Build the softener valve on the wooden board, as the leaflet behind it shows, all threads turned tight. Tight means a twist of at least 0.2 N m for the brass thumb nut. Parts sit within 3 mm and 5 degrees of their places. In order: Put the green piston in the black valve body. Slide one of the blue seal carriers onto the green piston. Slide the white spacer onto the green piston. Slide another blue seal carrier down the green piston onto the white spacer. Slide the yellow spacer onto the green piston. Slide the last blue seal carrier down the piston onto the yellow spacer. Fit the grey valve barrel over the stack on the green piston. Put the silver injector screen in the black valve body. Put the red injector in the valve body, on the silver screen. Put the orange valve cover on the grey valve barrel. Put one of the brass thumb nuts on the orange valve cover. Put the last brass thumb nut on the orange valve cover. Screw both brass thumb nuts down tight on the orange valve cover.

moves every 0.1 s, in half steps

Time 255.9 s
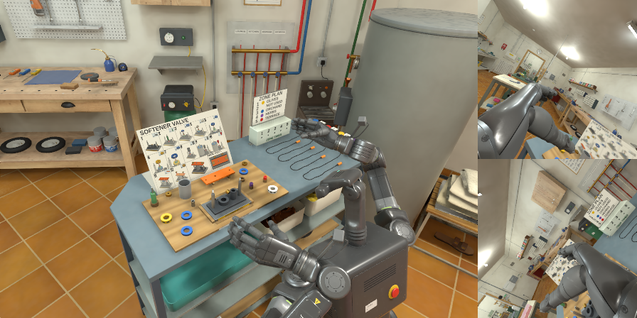C534 R560622483401490491491503600096t515488623i521606624m504606625r487607622l472604602e650672510 L517636382453513587582543538096t515512623i521394624m504394625r487393622l472396602e510690314

R503498500 L503498500
R504494499 L503494497
R505486496e503488495 L505488496e503492495
R506474492501500502500e508478491 L506478495501500502500e506480489
R506464492e512468490 L508468493e507468484
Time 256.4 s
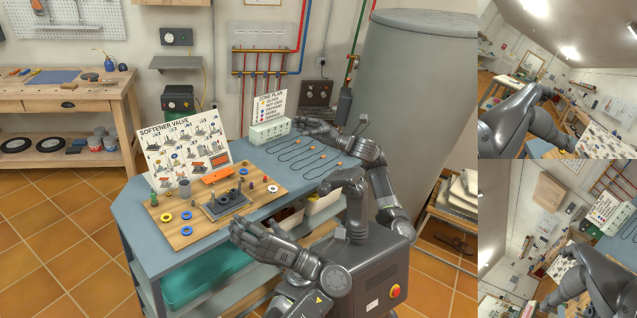C534 R560618482401490491491502600096t515488623i521606624m504606625r487607622l472604602e650669509 L517633381453512587582543538096t515512623i521394624m504394625r487393622l472396602e511688313

R508458493e515462487 L508460493e506458482
R506452498e515456484 L505452496e508450482
R504444499e514452483 L503446500500500500500e513446478
R503444500500500500500e511452482 L503444500e515444477
R503450500e513456484 L503450500e510446481
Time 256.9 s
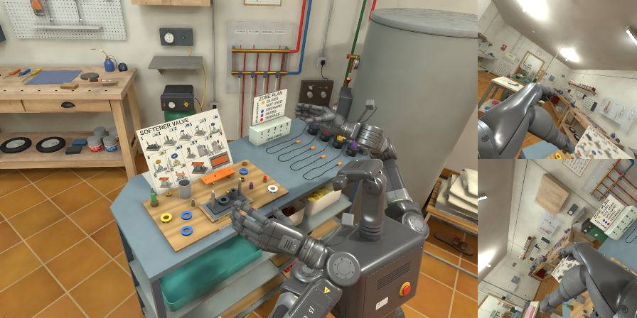C534 R561605481401490491491502600096t515488623i521606624m504606625r487607622l472604602e654658505 L518620380453512587582543538096t515512623i521394624m504394625r487393622l472396602e514675308

R503458500e512460487 L503456500e506450485
R503460503e513462487 L501456502e506452485
R503458503e513460487 L501456502e506452485
R503456503e513460487 L506454498501500502500e507452484
R503458503e510460487 L511452488504500502500e507456484
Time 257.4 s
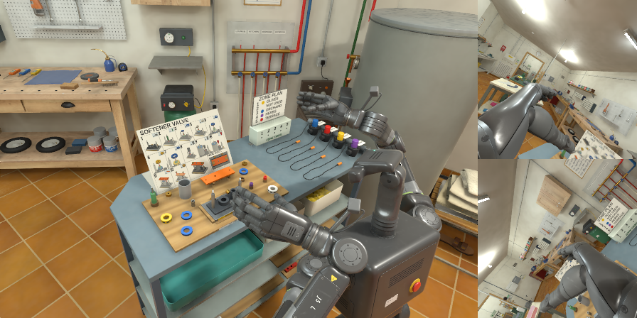C534 R561594481401490491491502600096t515488623i521606624m504606625r487607622l472604602e657647501 L519609380453511588581543538096t515512623i521394624m504394625r487393622l472396602e516662304

R503456503e508460488 L515446480505500503500e510458481
R501454504e508458488 L517442473505500503500e510458481
R500456503e510458487 L517444473505500503500e509458482
R500458503e508458488 L516444476505500503500e507458484
R501454504e508456488 L516442476505500503500e509458485
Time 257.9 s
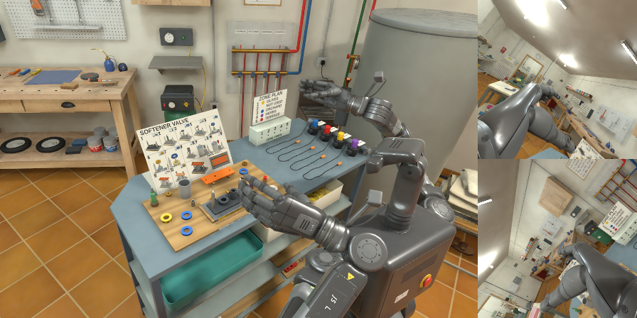C534 R561583481401490491491502600096t515488623i521606624m504606625r487607622l472604602e659637498 L522595373453505588580544541096t515512623i521394624m504394625r487393622l472396602e518651299

R501458507e507460489 L515446480505500503500e509460485
R501458507e507460489 L513448481505500503500e509460485
R499458506e505458491 L513448481505500503500e507458486
R499454506e505456491 L513444481504500502500e507456486
R499456506e504456492 L513446484504500502500e507456489
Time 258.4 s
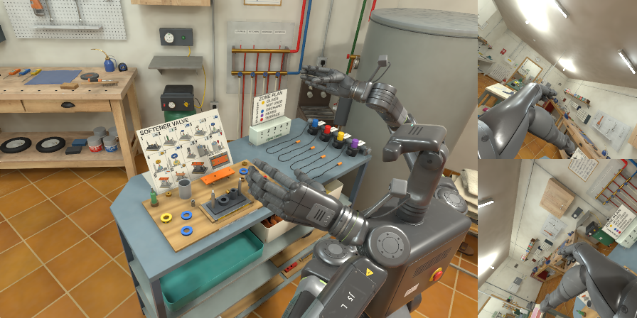C534 R561571481401490491491502600096t515488623i521606624m504606625r487607622l472604602e661626495 L525581367453500588579543543096t515512623i521394624m504394625r487393622l472396602e520641295

R499460506e504460492 L511452488e505460491
R501464507e502466493 L508458491503500503500e504466492
R501462507e501464494 L508454491e504464492
R499462506e501462494 L506456492504500502500e502462493
R499460506e501460494 L508454491e504460492
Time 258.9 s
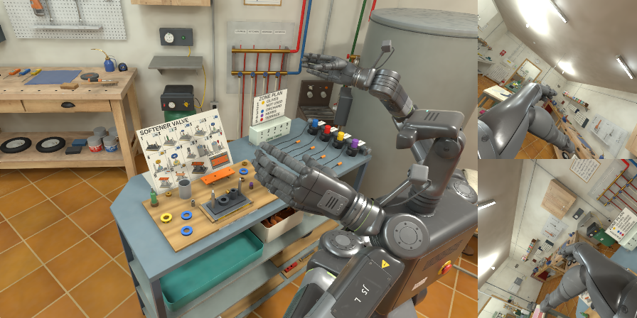C534 R560562482401490491491502600096t515488623i521606624m504606625r487607622l472604602e661616494 L527570363452497588579544544096t515512623i521394624m504394625r487393622l472396602e521631293

R499458506499500498500e501458494 L508454494e502458493
R501462507e500464497 L507458496501500502500e502460496
R501474507e502470499 L504466499e494468499
R501482507e500480500 L503476500e496478501
R499492506
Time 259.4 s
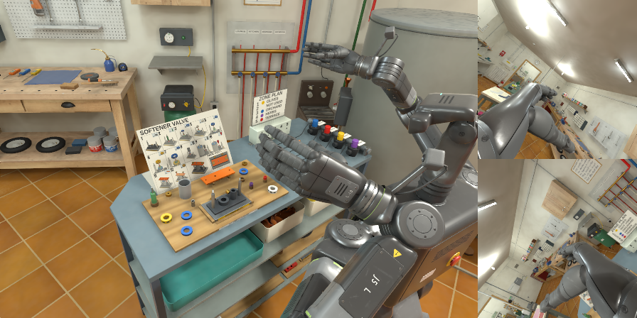C534 R560555482401491491491503600096t515488623i521606624m504606625r487607622l472604602e662608493 L529562361453496588578544544096t515512623i521394624m504394625r487393622l472396602e521622292

hold
R503496503
hold
hold
L501496504
B501501501
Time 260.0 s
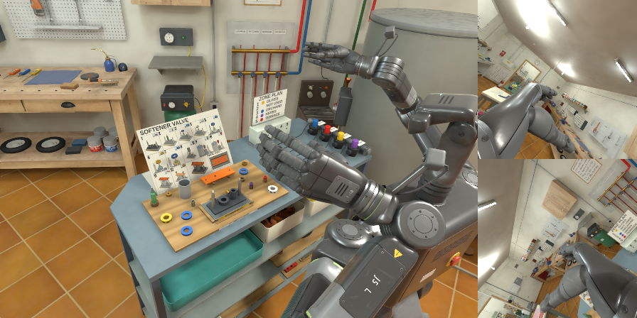C534 R560554482401491491491503600096t515488623i521606624m504606625r487607622l472604602e661608493 L529562361453496588578544544096t515512623i521394624m504394625r487393622l472396602e521622292

B506507504
B515517509
B525527514
B533536519
B538542522
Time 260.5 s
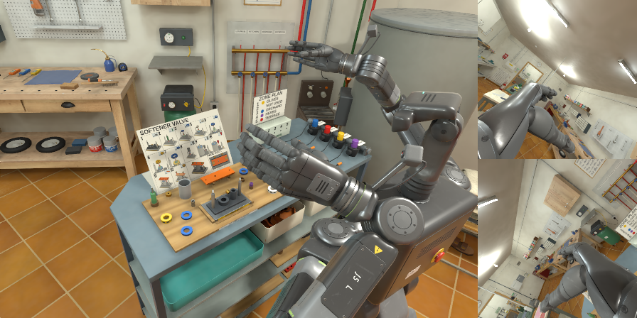C534 R544554484401490487487503599096t515488623i521606624m504606625r487607622l472604602e643608498 L517561361449496586576544547096t515512623i521394624m504394625r487393622l472396602e511622292

B541545524
B542546524
B539544523
B535539521
B528531517
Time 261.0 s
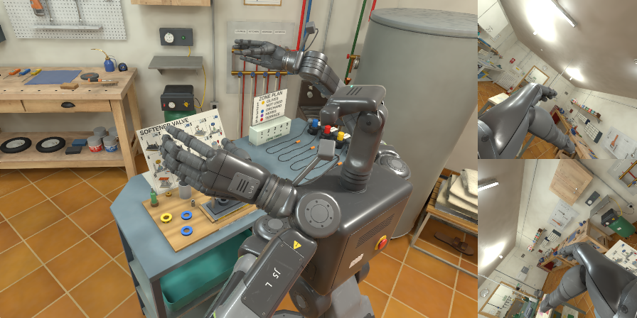C534 R502555483403491479478503598096t515488623i521606624m504606625r487607622l472604602e603608506 L486562359442496581572543554096t515512623i521394624m504394625r487393622l472396602e489622289

B521522512
B512513506
hold
hold
hold
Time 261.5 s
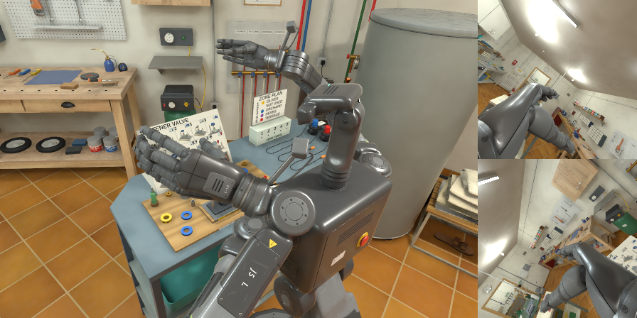C534 R493554483403490477476503597096t515488623i521606624m504606625r487607622l472604602e593608508 L480562358440496580571544555096t515512623i521394624m504394625r487393622l472396602e484621288

hold
hold
hold
hold
hold
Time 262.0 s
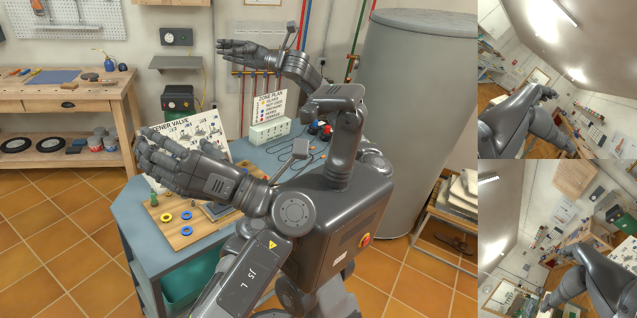C534 R492555482403491477476503597096t515488623i521606624m504606625r487607622l472604602e592608508 L479562358440496580571544555096t515512623i521394624m504394625r487393622l472396602e483622289

hold
hold
E499502
E487519
E468548
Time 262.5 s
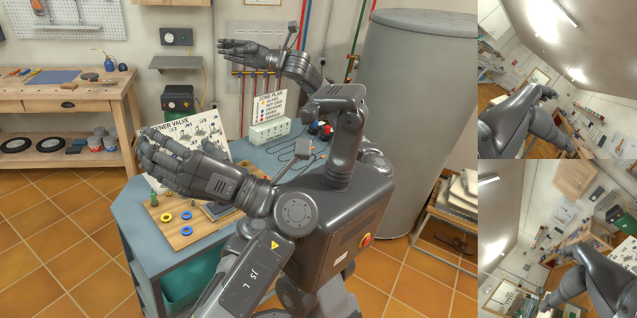C534 R493554482403491477476503597096t515488623i521606624m504606625r487607622l472604602e592608508 L480562358440496580571544555096t515512623i521394624m504394625r487393622l472396602e483622289

E446580
E432601
E431603
E444583
E466551
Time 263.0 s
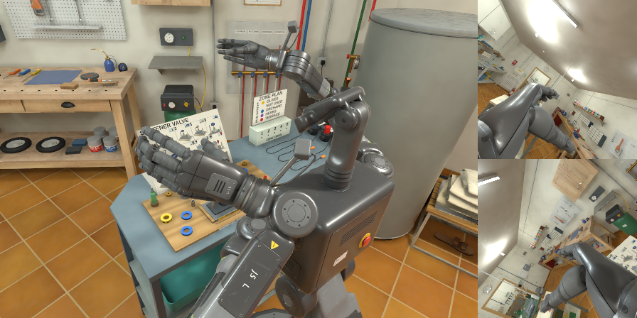C534 R493554482403491477476503597096t515488623i521606624m504606625r487607622l472604602e592608508 L480562358440496580571544555096t515512623i521394624m504394625r487393622l472396602e483622289

hold
hold
hold
hold
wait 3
Lr500504501
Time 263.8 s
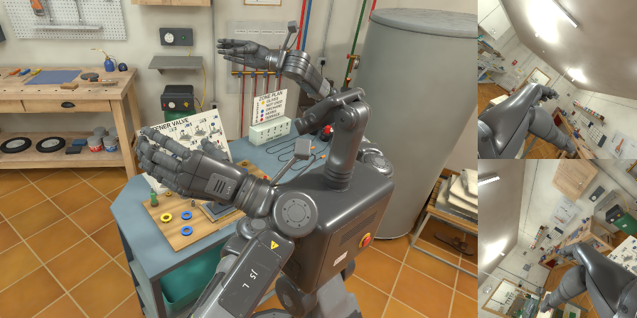C534 R493554482403491477476503597096t515488623i521606624m504606625r487607622l472604602e592608508 L480562358440496580571544555096t515512623i521394624m504394625r487393622l472396602e483622289

Li501500500m501500500r500524499l501512505
Li502500500m502500500r501557481l504543504
Li502500500r502559455l507562480
Lr503536450l505548456
Lr501510468l502520458
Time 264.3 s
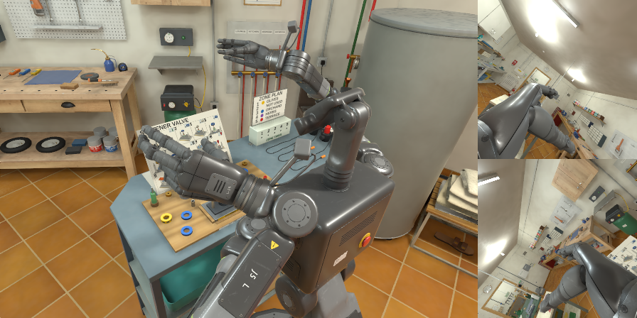C534 R493554482403491477476503597096t515488623i521606624m504606625r487607622l472604602e592608508 L480562358440496580571544555096t515512623i523394624m506394625r490460575l478462574e483622289

Lr501501489l500501477
Ll501500495
Lr500499496l501500497
Rr500497501
Ri501500500m501500500r500476499l501488505 Lr500500498
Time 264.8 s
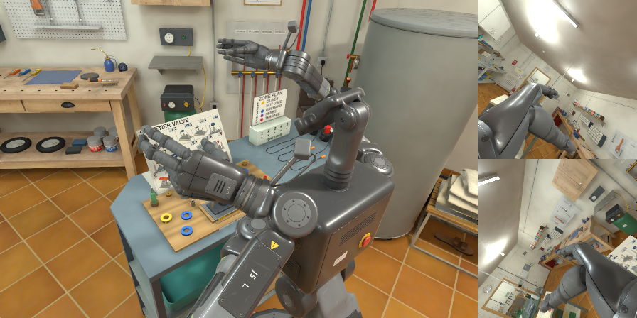C534 R493554482403491477476503597096t515488623i521606624m504606625r487604622l472604603e592608508 L480562358440496580571544555096t515512623i523394624m506394625r490460566l479461560e483622289

Ri502500500m502500500r501442481l504457504
Ri502500500r502441455l507438480
Rr502464451l505452456
Rr501490469l502480458
Rl501498479
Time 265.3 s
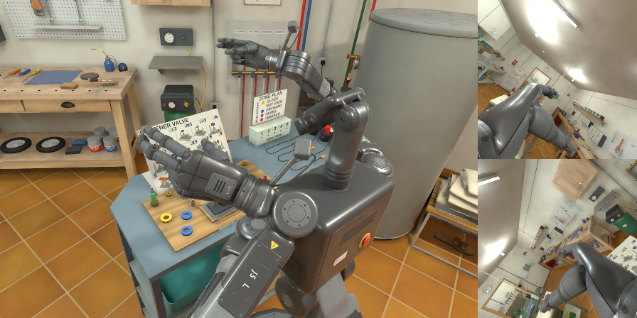C534 R493554482403491477476503597096t515488623i523606624m506606625r489539571l478538565e592608508 L480562358440496580571544555096t515512623i523394624m506394625r490460567l479461560e483622289

Rr501500498l500500493
Rr501500498l500501497
R500502503498498499500l500501497
R498504499496494499500r500501496
R496508495493490500500l501500499
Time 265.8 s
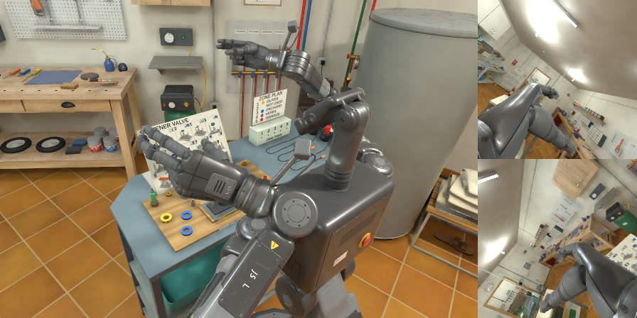C534 R493555481404491474474504596096t515488623i523606624m506606625r490540567l478539560e592608508 L480562358440496580571544555096t515512623i523394624m506394625r490460567l479461560e483622289

R494514488487486500500e503508502
R493518482484480501500e509510504
R495518476480474500500e509512504
R498518473476470499500e508518506
R500520467470466500500e508522506
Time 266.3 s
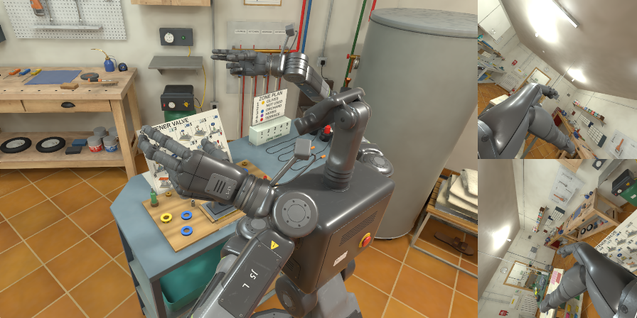C534 R492559474411485457455520587096t515488623i523606624m506606625r490540566l479539559e593611509 L480562358440496580571544555096t515512623i523394624m506394625r490460567l479461560e483622289

R505518464464462500500e511522506
R510516460460458500500e512526507
R516510459456456502500e512530507
R522504459449454504500e515530507
R531498463442452503500e520536507
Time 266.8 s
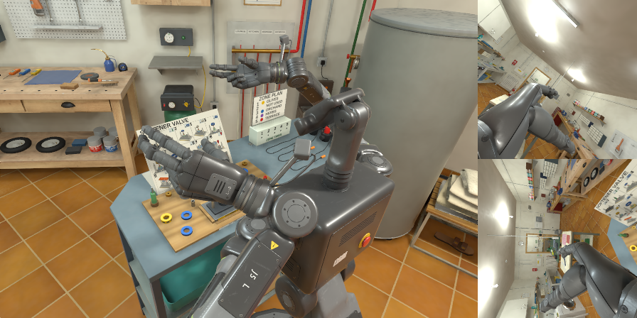C534 R496561462432462437427547550096t515488623i523606624m506606625r490540566l479539559e596618511 L480562358440496580571544555096t515512623i523394624m506394625r490460567l479461560e483622289

R537486471436452504500e518534506
R543480480431452505500e519534505
R548470494424452504500e522534504
R550466510419452504500e520538503
R553462530414452504500e523542503
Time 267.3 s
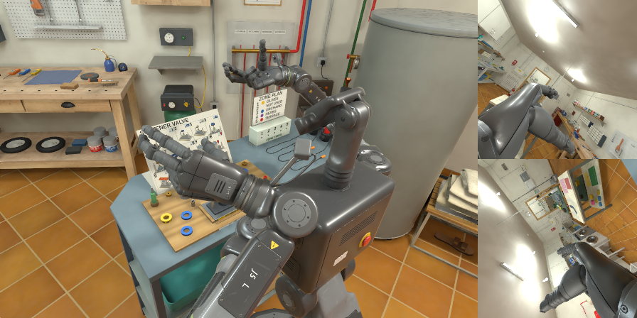C534 R509553460459421454418554480096t515488623i523606624m506606625r490540566l479539559e601627512 L480562358440496580571544555096t515512623i523394624m506394625r490460567l479461560e482622289

R550464550411456505500e520542500
R547466571405460503500e523542500
R539476590400462502500e524542498
R533488608396464501500e527544498
R525506622394470500500e528542496
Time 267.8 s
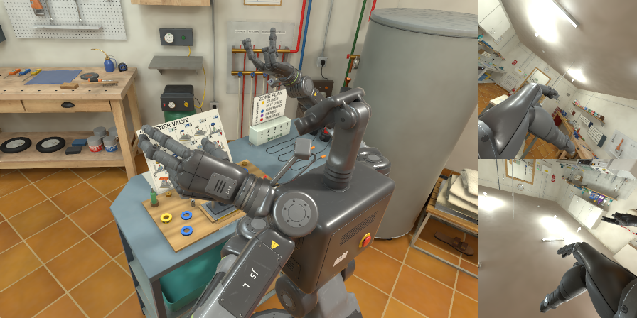C534 R520546483466408521435507425096t515488623i523606624m506606625r490540566l479539559e608636512 L480562358440496580571544555096t515512623i523394624m506394625r490460567l479461560e483622289

R516530631394474497500e529540495
R508552632395478495500e528536493
R500574631392480493500e530534493
R498596622394484490500e532530491
R496618610397488487500e530528490
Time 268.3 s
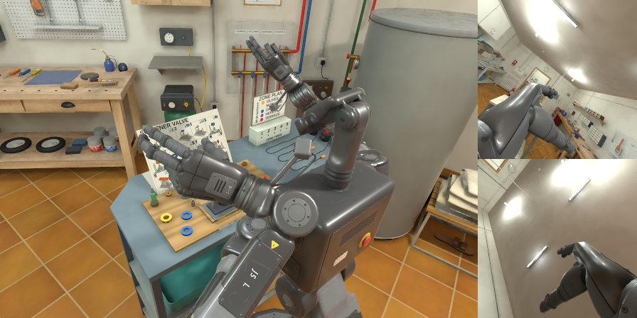C534 R521566517452461579446442439096t515488623i523606624m506606625r490540566l479539559e616645510 L480561358440496580571544555096t515512623i523394624m506394625r490460567l479461560e483622289

R497636593399492483500e529528489
R498644574402494480500e526524489
R503654552404496477500
R509658532410500476500
R515656514415502473500e526516489
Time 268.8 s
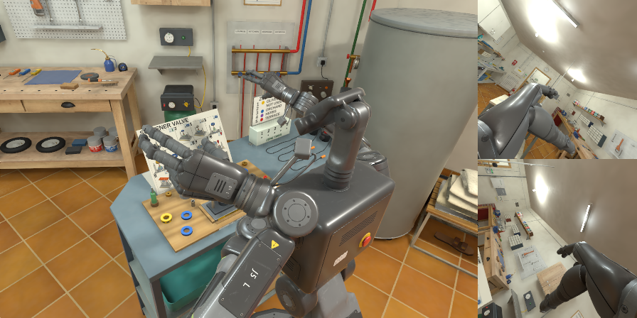C534 R522607531450540577435424496096t515488623i523606624m506606625r490540566l479539559e624651507 L480562358440496580571544555096t515512623i523394624m506394625r490460567l479461560e483622289

R521650499419502471500e523516490
R528640486425504470500e520514490
R539628479430508469500e514510491
R547612475436512469500e513508493
R546594472443512469500e511506496
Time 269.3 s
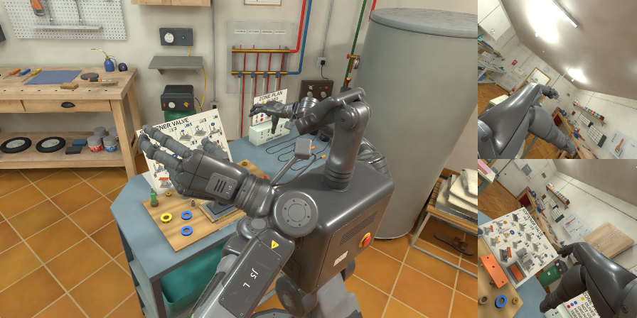C534 R532642525471588539420456540096t515488623i523606624m506606625r490540566l479539559e629655504 L480561358440496580571544555096t515512623i523394624m506394625r490460567l479461560e483622289

R546580470450510470500e508506496
R545566471458508473500e508506496
R542554472465508476500e508504496
R538544474471508478500e505504496
R533532477476506482500e502502497
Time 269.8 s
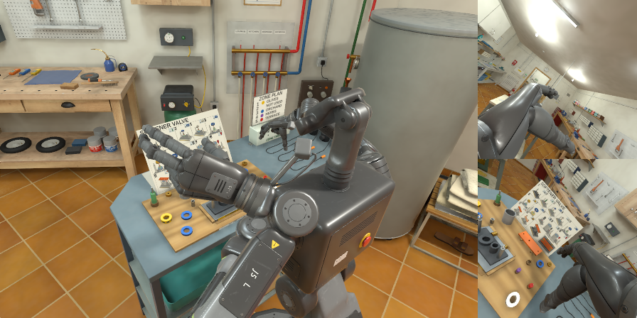C534 R544658516493599509418489556096t515488623i523606624m506606625r490540566l479539559e632657503 L480561358440496580571544555096t515512623i523394624m506394625r490460567l479461560e483622289

R523524483481504485500
R517518488486502489500
R510510493490500493500
hold
R502500501
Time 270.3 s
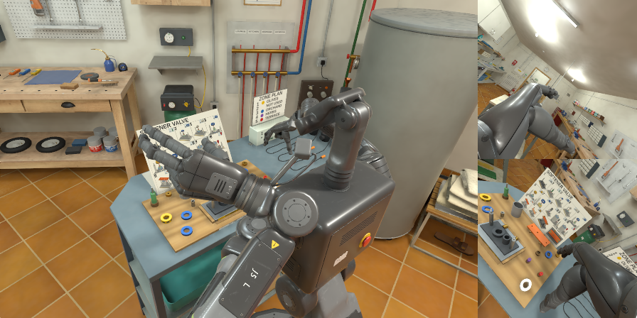C534 R548661513500600500418500557096t515488623i523606624m506606625r490540566l479539559e632657503 L480561358440496580571544555096t515512623i523394624m506394625r490460567l479461560e483622289

R499500502
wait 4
R498500503
hold
R498498503
hold
hold
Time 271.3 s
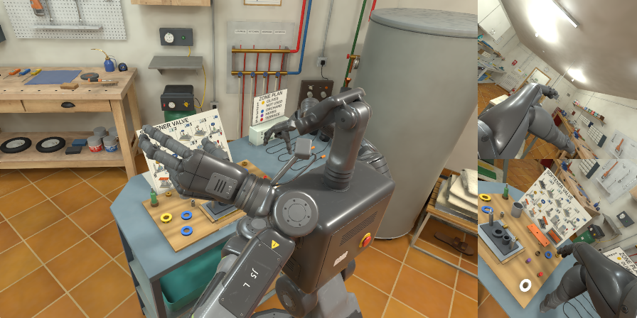C534 R547661513500600500418500557096t515488623i523606624m506606625r490540566l479539559e632657503 L480561358440496580571544555096t515512623i523394624m506394625r490460567l479461560e483622289

hold
L482504517497504498500t500496501i500507501m500504500
L463508532491508496500t500491501i500512501m500509500
L437514553483514492500t500489501i501514501m500512500
L421518563480516490500t500487500i501512500m500512500
